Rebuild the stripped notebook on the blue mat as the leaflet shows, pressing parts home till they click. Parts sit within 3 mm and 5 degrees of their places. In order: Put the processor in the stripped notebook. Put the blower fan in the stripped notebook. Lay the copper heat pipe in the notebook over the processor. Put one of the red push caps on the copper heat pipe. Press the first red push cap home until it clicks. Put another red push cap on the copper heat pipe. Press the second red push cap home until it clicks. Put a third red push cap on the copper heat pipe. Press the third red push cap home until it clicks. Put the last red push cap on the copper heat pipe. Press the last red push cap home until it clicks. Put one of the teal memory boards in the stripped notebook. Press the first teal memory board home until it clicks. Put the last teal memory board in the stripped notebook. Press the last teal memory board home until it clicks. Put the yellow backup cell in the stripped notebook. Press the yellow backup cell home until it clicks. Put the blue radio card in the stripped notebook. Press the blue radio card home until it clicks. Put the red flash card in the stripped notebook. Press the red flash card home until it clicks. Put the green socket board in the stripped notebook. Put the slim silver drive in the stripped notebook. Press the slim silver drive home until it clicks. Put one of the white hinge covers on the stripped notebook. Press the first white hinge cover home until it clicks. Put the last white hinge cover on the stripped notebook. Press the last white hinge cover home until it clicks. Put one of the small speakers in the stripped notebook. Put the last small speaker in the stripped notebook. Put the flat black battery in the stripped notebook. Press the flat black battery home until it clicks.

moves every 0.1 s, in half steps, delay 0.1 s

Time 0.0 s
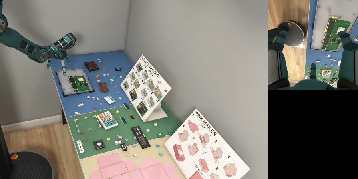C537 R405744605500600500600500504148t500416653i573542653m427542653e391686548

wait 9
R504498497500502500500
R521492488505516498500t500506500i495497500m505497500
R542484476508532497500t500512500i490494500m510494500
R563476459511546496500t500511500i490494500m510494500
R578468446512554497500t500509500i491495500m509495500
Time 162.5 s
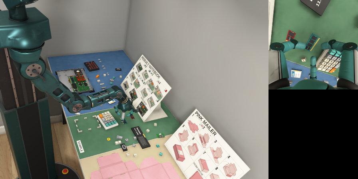C537 R522779532500600500409501458048t500468637i527516636m472516637e452716487

hold
hold
hold
R498518501498500501500
R497534504
R497538504
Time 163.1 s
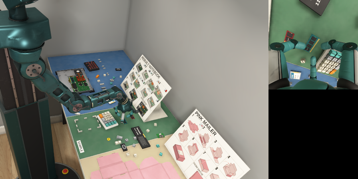C537 R522782532500600499409500458048t500468637i527516636m472516637e452716487

R499530503
R501518502
R500508500
hold
hold
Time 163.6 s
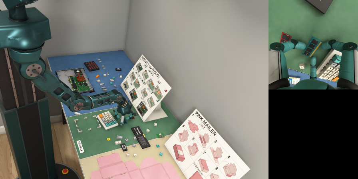C537 R522787533500600500409500458047t500468637i527516636m473516636e453715488

Rt500505500i495497500m505497500
Rt500511500i490494500m510495500
Ri490494500m510494500
Rt500500499i500500499m500500499
Rt500503497i497498497m503498497
Ri498499497m501499497
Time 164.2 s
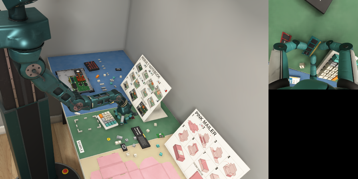C537 R522786533501600500409501458037t500471638i523513638m477513638e453715488

R500504500t500503498i498499498
hold
hold
R500494500
R500486500
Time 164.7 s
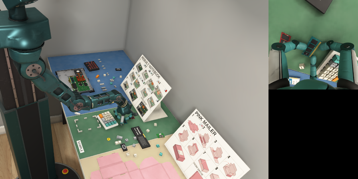C537 R522787533500600500409500458038t500471636i523513636m477513636e453715488

R500480500
R497476499501502502500i499499499
R486468498501510502500i499498499
R471462497500518500500i499498499m501498499
R446470496500530500500i499498500
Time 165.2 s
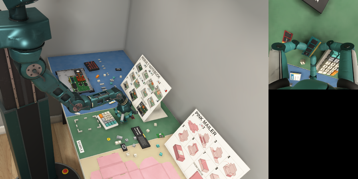C537 R521781532499600500408500461038t500471636i523513636m477513636e451716487

R425482494500542500500
R413494493498548501500
R418498493498548501500i499498499m501498500
R434500494500540500500i499498499m501498500
R453500495500528500500i499498499m501498500
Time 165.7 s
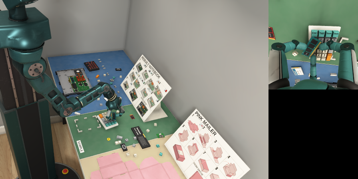C537 R502777531500600500400500496038t500471636i523513636m477513636e438723484

R475500499498514501500i499498499m501498499
Ri499498499m501498499
Ri499498499m501498499
Ri499498499m500498499
R500500500i499498499m500498499 B499500499
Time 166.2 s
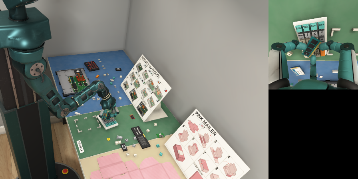C537 R496777530500600500400500510038t500471636i523513636m477513636e434724483

Ri499498499m500498499 B492500498
Ri500498499m500498499 B478500497
Ri500498499m500498499 B463500496
Ri500498499m500498500 B451500495
Rt500504499i500498500m500498500 B443500493
